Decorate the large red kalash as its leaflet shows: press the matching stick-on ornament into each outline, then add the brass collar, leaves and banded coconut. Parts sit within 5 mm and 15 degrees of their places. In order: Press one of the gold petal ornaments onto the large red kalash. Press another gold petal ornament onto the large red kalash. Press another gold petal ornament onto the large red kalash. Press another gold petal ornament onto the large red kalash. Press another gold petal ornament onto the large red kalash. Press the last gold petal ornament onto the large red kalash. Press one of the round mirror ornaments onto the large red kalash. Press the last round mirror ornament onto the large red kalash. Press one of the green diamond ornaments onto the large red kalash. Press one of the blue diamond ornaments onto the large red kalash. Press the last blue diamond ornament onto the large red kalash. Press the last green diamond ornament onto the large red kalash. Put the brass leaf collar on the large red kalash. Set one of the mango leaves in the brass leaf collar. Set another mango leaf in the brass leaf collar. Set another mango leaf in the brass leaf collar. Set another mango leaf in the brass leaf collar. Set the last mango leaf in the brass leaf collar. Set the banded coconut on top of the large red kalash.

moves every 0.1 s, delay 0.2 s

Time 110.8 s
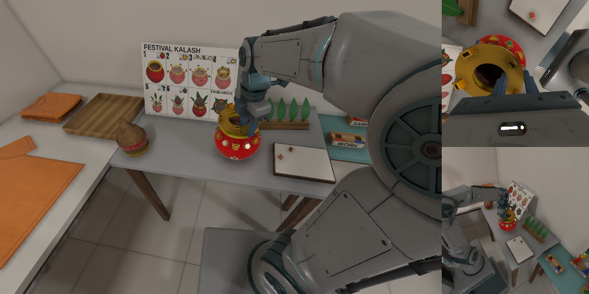C550 R520601350500600500544500410034e540519267

R500505500
R500505500
R500505500
R500505500
hold
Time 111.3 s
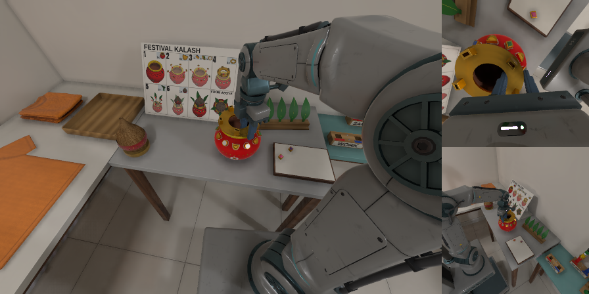C550 R520604350500600500544500410034e539519268

hold
R500499500500499500500
hold
hold
hold
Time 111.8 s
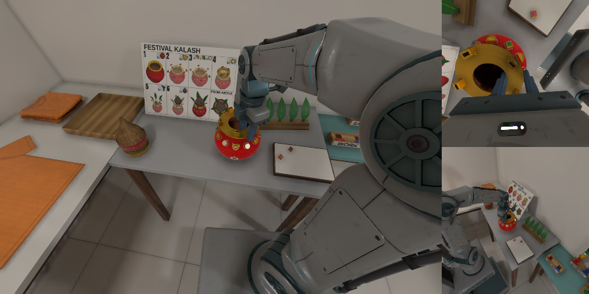C550 R520605350500600500544500410034e539519268

R500500500500500500514
R500500500500500500512
hold
hold
hold
hold
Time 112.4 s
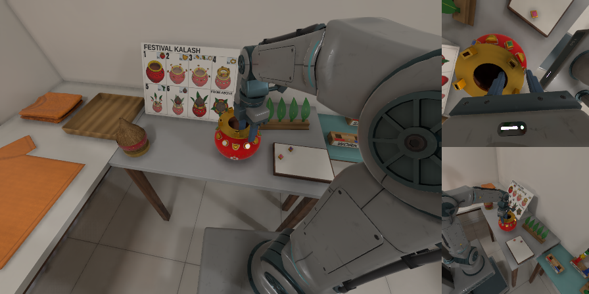C550 R520605350500600500544500410046e539519269

R501494500
R501483501
R504472509501495500500
R510468524501487500500
R517474541501479500476
R522486553502472499500
R524500557502468499500e470510546
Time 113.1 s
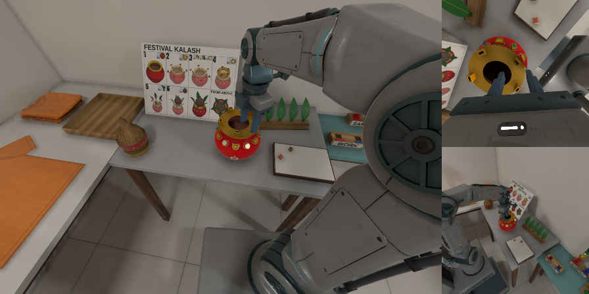C550 R521595354500600501551501414046e538519269

R525512558502467499500
R522524555503467499500
R521535550503467499500
R517544541503467498500
R512552533503468498500
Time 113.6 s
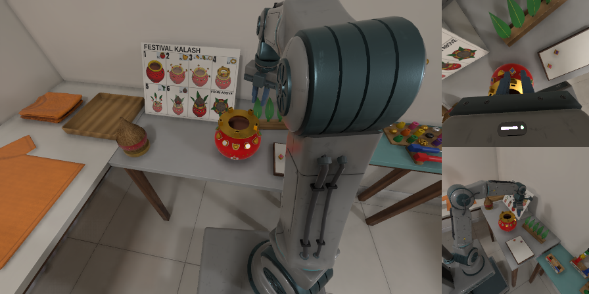C550 R533596381500600504588502452022e526524292

R508551522503475498500
R505542512502484499500
R501527505
R500512501501497500500
hold
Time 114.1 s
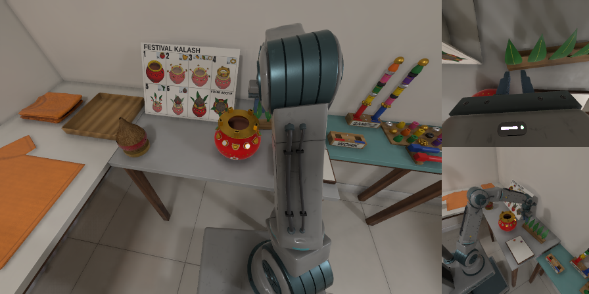C550 R538619396500600508600500497022e525532309

R500500500
hold
R500502500
R500511499
R500522498
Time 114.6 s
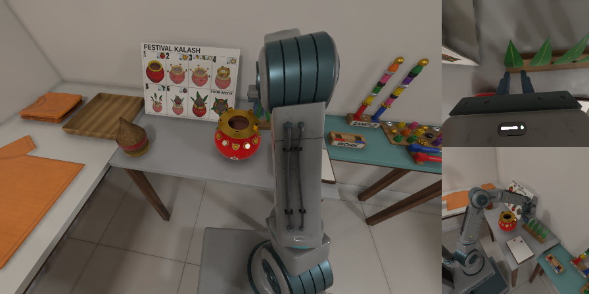C550 R538622396500600509600500500022e525533310

R500527500
R500522501
R500514501
R500505500501500500478
hold
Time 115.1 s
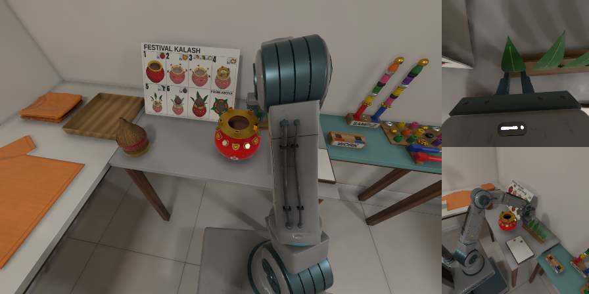C550 R538631396500600509600500499022e524535313

hold
hold
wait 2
R500498500
R500489500
R500478500500499500500
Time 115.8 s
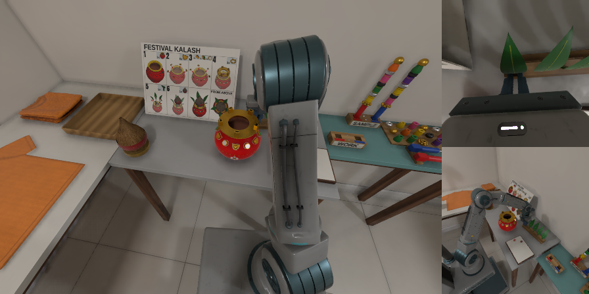C550 R538632396500600510600500499009e524535313

R499464499499492500500
R497455496499484500500e504491485
R491448491498472500500
R485447486498462500500
R479449480498456501500
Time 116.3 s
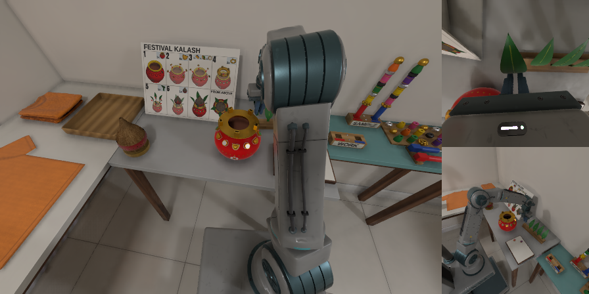C550 R537617395499600509599500514009e526532309

R474453475499455501500
R468459469500456502500
R465465466500456502500
R462472462500456503500
R460478461500456503500
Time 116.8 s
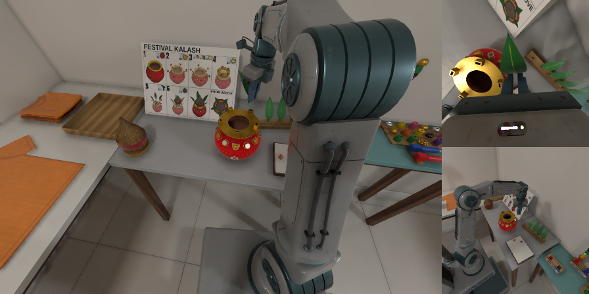C550 R523591381492600504556501583009e531524292

R459487459501457503500
R461496461502461503500
R469506469501473503500
R480511480500485502500
R490510491
